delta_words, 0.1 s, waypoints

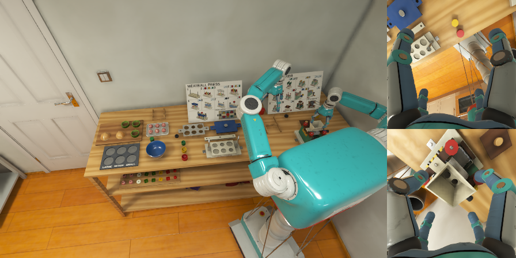R 781 1016 913, 1 100 -2, 100 -1 10, 90, tips 0 -52 123, 52 0 123, 0 51 123, -51 0 123. L 398 794 868, 0 100 0, 94 0 35, 126, tips 0 73 123, 73 0 123, 0 -73 123, -73 0 123. Base. Camera 1211, -3 76 65, 100 4 0

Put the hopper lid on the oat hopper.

R away 2 tipaway 1 close 2t500505500i496500500m500496500r504500500 L right 0 ccw 1
